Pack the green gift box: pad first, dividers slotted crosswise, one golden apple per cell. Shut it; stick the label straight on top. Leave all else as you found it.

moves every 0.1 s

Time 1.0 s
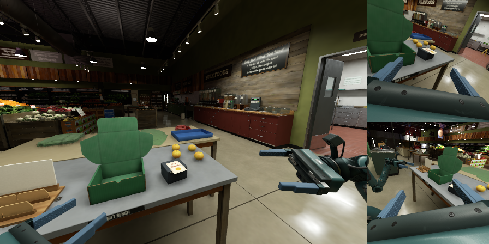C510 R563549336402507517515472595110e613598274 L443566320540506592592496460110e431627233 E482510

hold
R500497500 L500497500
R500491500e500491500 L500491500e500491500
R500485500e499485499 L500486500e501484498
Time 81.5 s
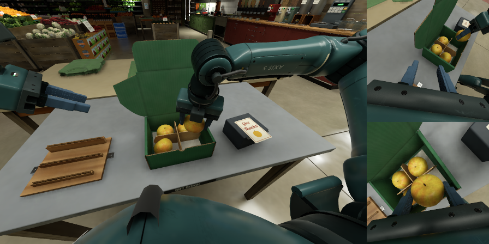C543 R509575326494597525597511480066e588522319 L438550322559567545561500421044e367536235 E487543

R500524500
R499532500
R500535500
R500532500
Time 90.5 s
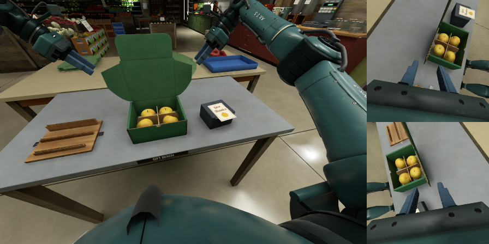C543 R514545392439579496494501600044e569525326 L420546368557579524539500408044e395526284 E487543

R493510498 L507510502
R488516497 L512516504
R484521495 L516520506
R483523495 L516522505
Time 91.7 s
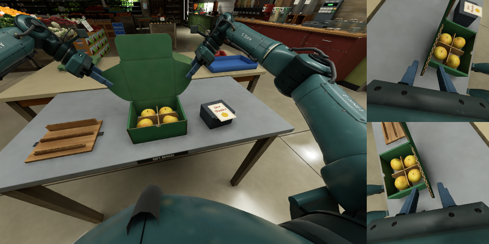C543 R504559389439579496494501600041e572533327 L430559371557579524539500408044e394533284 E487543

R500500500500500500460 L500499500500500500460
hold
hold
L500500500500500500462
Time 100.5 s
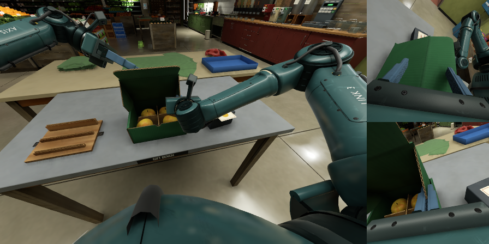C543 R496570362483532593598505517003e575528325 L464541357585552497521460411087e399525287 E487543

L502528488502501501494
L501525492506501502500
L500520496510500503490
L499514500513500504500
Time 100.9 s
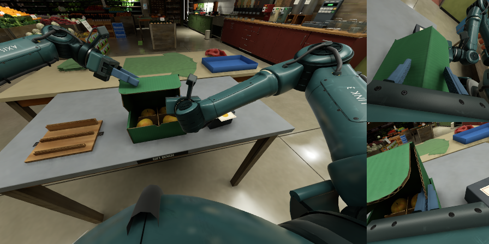C543 R496571362483532593598505517003e575528325 L465551353584554502522470407075e392529282 E487543

L499511502514500505493
L499509502515500505500
L499508501513500504500
L499507501510500503500
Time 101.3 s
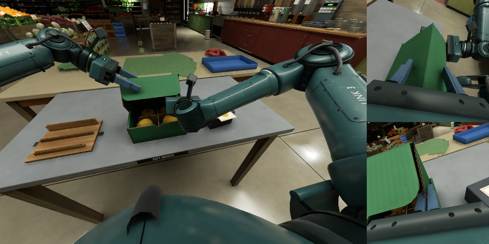C543 R496571362483532593598505517002e575528325 L464553354582556513523490403069e388529278 E487543

L499506502506500502500e497498496
L499504502503500502500
L499503501
hold
hold
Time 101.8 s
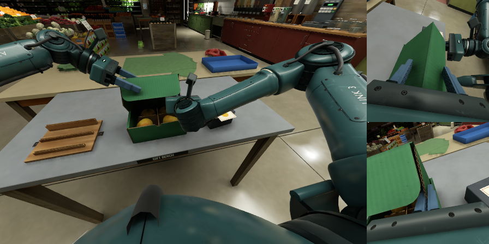C543 R496570362483533593598505517002e575527325 L464553354581557516523494403069e387529277 E487543

R500500500500501500520
hold
L499502501500500501497
L499502501500500501509
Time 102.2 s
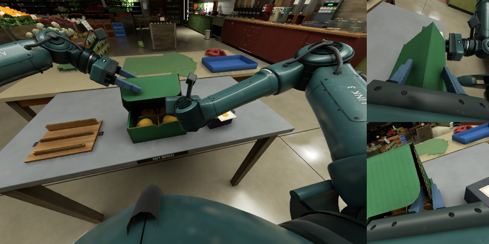C543 R496570362484532593599505516022e575527325 L464554354581557516523494403068e387528277 E487543

hold
hold
R500501499500499500500
R501501495499497499500
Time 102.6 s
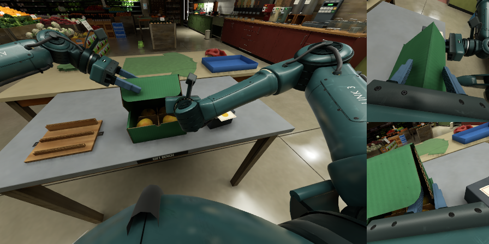C543 R496570362483532593599505516023e575527325 L464554354581557515523494403069e387528277 E487543

R503501490499494498500e511494496
R506500484498490497500
R508500480497486496512
R512500484495484495500
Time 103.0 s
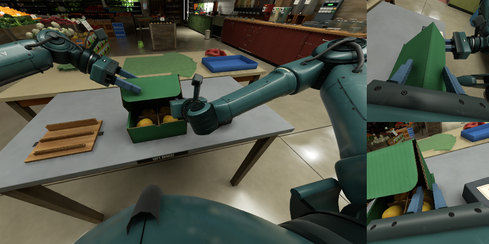C543 R498570356471536589595501530024e583525322 L464554354581557515523494403069e388528277 E487543

R516499491494484495500 L499502501501500500493
R521497498493484495500e550492468 L499502501502500501500
R524496504492484495500e547492463 L499503501504500501500
R524494506491484494500e543498463 L499503501507500502500
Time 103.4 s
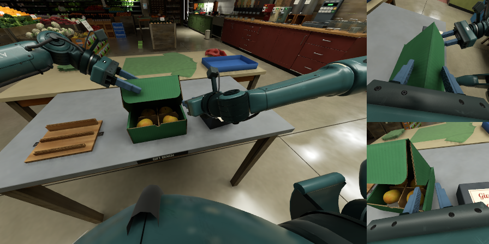C543 R507570354455548575585498552034e604522309 L464554354581557517522497403062e387529277 E487543

R524493505492484494500e536504465 L499505501509500502494
R524491501496485494500e529504468 L499506500511500502495
R524489497500486493500e524505471 L499507498512500502497
R523486491505488491500e522511473 L500509497513500501500
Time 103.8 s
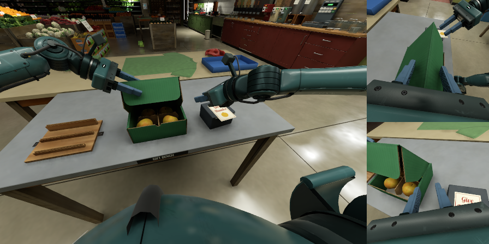C543 R518565355445557561571495570034e618524294 L464556353579555525522513403055e384530274 E487543

R523485487509489490500e521518473 L500511495513500500500
R523485485511489490500 L500514493515501500500
R523485486512489490500 L501516492517501500500
R522487490513489489500 L501518491517502499500
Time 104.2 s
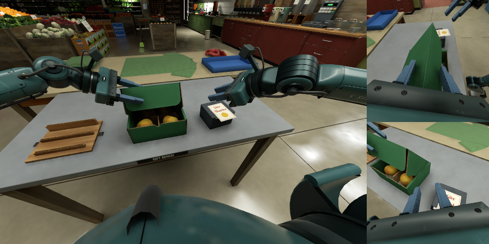C543 R527559349443556560559477578034e626533282 L465560351580549534521531407055e379536267 E487543

R522489494512489489500 L501519490517503498500
R522493499512489490500 L501520490517503497500
R523495502512490490500 L500520491516504497503
R523496503512490490500 L500519492514504498500
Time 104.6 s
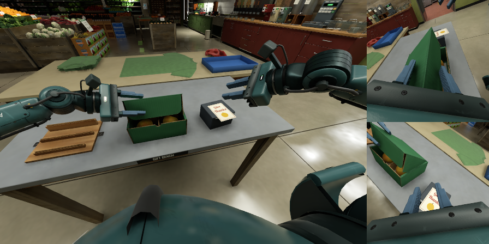C543 R538555347441553561538452579034e631542272 L466569345584534542519555418057e375548261 E487543

R522497503512489490500 L499518494511503498500
R521498503512489490500 L499515495506502498497
R521500502512490490500 L500513495500501498500
R519507500512490490500e501519484 L500510496492500498500
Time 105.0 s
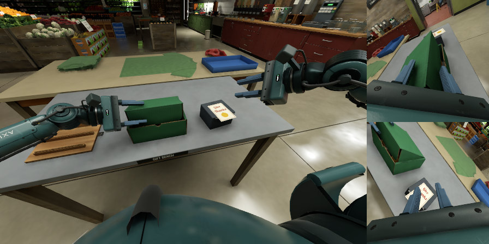C543 R547554348439551561518434573034e632549264 L467575342587526542518562423058e375556258 E487543

R517515498512489490500e499521484 L500507496486499498500
R515522496512489490500 L500505497482498499500
R513527494512490490500 L500504497481498499500
R512528494511490490500 L500504497481499499500
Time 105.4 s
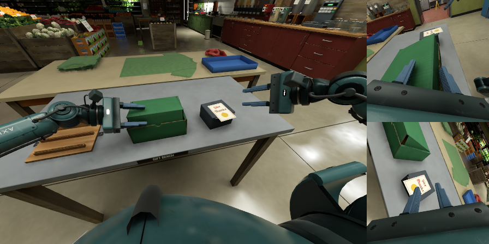C543 R553561347437549560499422563034e632558256 L467577341587533537520545413056e375552260 E487543

R511525495510491491500 L501503498481499500500
R508519496508493493500 L501503499481499501500
R505512497505496496500 L501504499482499501500
R502506499502498498500 L501506499483499502500e505485511
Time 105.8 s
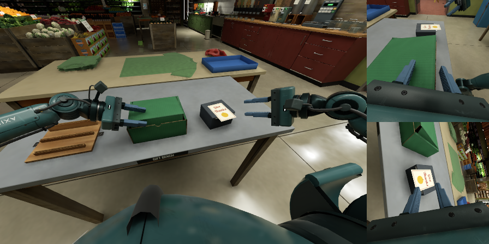C543 R558571345435548559483415550034e631562249 L467578340586543526522515404056e376547264 E487543

L501508499484499503500
L501509499487499505503
L501511499490500506500
L501509500494500505500
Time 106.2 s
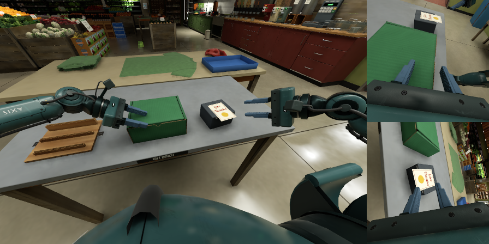C543 R558571345435548559482415549034e631562249 L467581340583553518523498403059e379542268 E487543

R500500500 L500506500496500503500
L500503500
L500500500
L500496501
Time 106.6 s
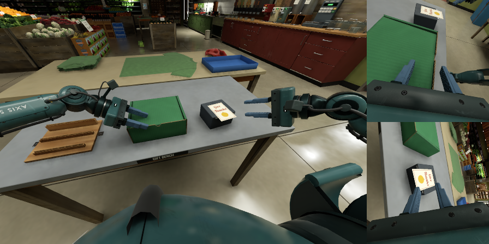C543 R558571345435548559482415550034e631562249 L467583340581556516523495403059e380541269 E487543

L498489502500499500460
L494480507501496500460
L487476512501493500460
L479478520501490500500
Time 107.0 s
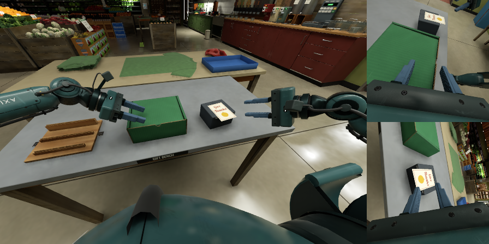C543 R558571345435548559482415550034e631562249 L465577342581556520527495404059e379537268 E487543

L473480526502487500500
L470482529502484500460
L470484528502484500460
L471485527502485500465e499488496
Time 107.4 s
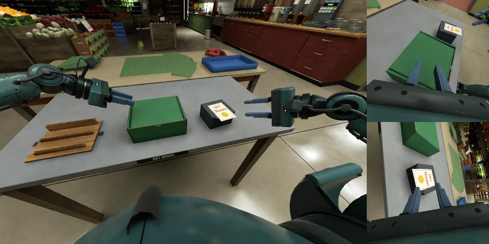C543 R558571345435548559482415550034e631562249 L452568354574555539548498413025e378534265 E487543

L474487524502487500500
L482490517502490500500
L489495511501494500500
L495498505500497501500
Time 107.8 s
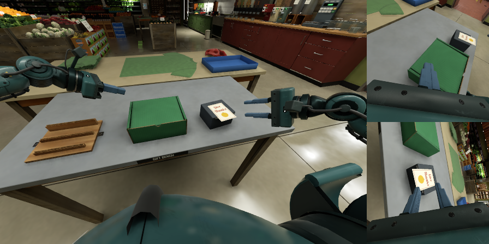C543 R558571345435548559482415550034e631562249 L444564362567554551561500421000e378531264 E487543

hold
hold
hold
R498505501
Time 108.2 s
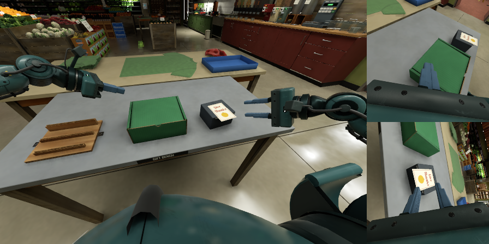C543 R558571345435548559482415550034e631562249 L443564363566555552562500421000e378530265 E487543

R495512503
R491521506500499500500e504485507
R487527508e505476514
R486528510500499500500e505473519
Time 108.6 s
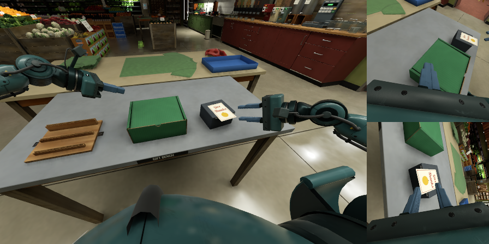C543 R554579347434548558481415550034e632556253 L443563363566555552562500421000e378530265 E487543

R486524510e502475524
R486517510e500480525
R487509511500500500492e499485524
R491502510
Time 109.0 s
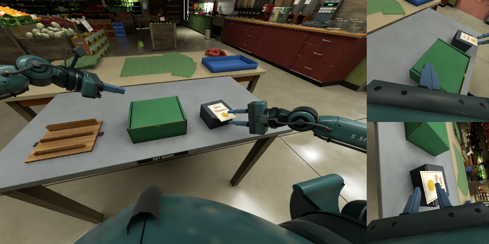C543 R548587351434548558481415549034e632547263 L443564363566555552562500421000e378530265 E487543

R494498508
R497496506
R498496503
hold
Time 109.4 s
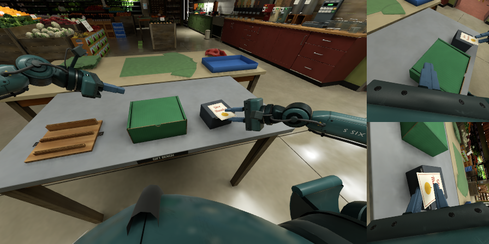C543 R546586354434548558481415549026e632545267 L443563363566555552562500421000e378530264 E487543

R500499500
R500500500500500500497
hold
R500500500
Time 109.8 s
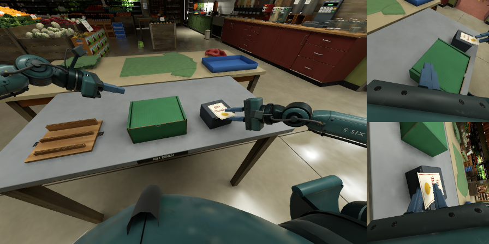C543 R546586354434548558481415549023e632545267 L443563363566555552562500421000e378530265 E487543

hold
hold
R500500500500500500492
hold
R500500500500500500493
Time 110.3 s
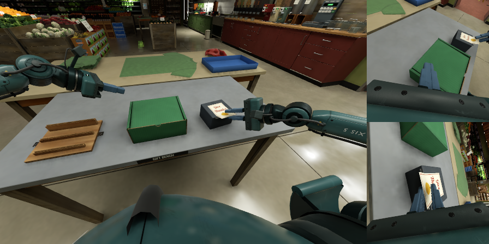C543 R546586354434548558481415549015e632545267 L443563363566555552562500421000e378530265 E487543

hold
R500500500500500500497
hold
hold
